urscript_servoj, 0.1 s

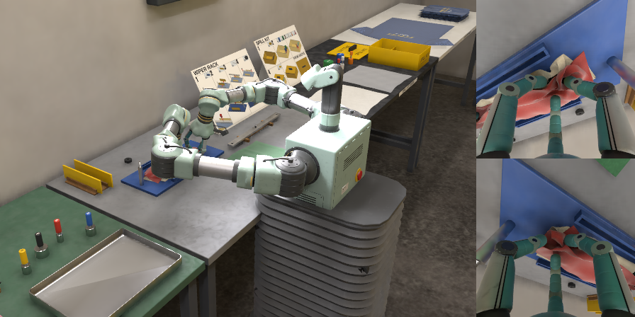R joints 95 16 -89 86 -135 104 127, 600 -37 862, 31 0 -95, -1 100 0, 32, tips 0 -24 146, 20 12 147, -21 12 146. L joints 95 32 -89 94 -133 102 121, 600 153 863, 31 0 -95, -1 100 0, 32, tips 0 24 147, 21 -12 147, -20 -12 147. Torso joints 217. Base. Camera -584 1399 1822, 50 -73 -48, -82 -57 0
servoj([1.6556, 0.2771, -1.5508, 1.4937, -2.3646, 1.8233, 2.2138]) # right
rq_move(198) # right
set_thumb([0.000, -0.024, 0.146]) # right
set_index([0.020, 0.012, 0.147]) # right
set_middle([-0.021, 0.012, 0.146]) # right
servoj([1.6647, 0.5510, -1.5608, 1.6324, -2.3258, 1.7848, 2.1125]) # left
rq_move(198) # left
set_thumb([0.000, 0.024, 0.147]) # left
set_index([0.021, -0.012, 0.147]) # left
set_middle([-0.020, -0.012, 0.147]) # left
set_torso([0.217])
set_base([0.000, 0.000, 0.0000])

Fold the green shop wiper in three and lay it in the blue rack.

servoj([1.6776, 0.2790, -1.5460, 1.5066, -2.3542, 1.8428, 2.2130]) # right
rq_move(199) # right
set_thumb([0.000, -0.024, 0.147]) # right
set_middle([-0.020, 0.012, 0.146]) # right
servoj([1.6856, 0.5531, -1.5580, 1.6417, -2.3161, 1.8031, 2.1087]) # left
rq_move(199) # left
set_thumb([0.000, 0.023, 0.147]) # left
set_index([0.020, -0.012, 0.146]) # left
set_middle([-0.021, -0.013, 0.147]) # left
set_base([0.000, 0.000, -0.0001])
